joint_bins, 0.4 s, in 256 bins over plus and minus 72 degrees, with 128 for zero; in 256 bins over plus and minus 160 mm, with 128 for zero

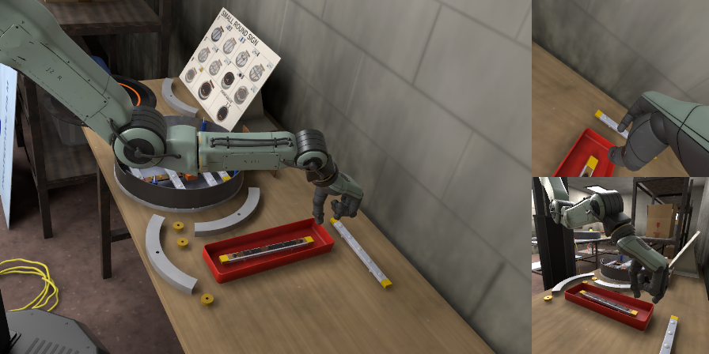R joints -20 38 58 14 -61 -23, 748 306 96, 0 0 -100, 76 65 0, 18, tips 19 30 149, 20 82 150, 8 52 90, -13 49 79. Torso joints 708. Base. Camera 700 -714 908, -10 80 -59, 96 23 16

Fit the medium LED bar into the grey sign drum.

128 127 130 128 127 128 41 128 128 128 128 128 128 128 128 128 128 128 128 128 191 128 128
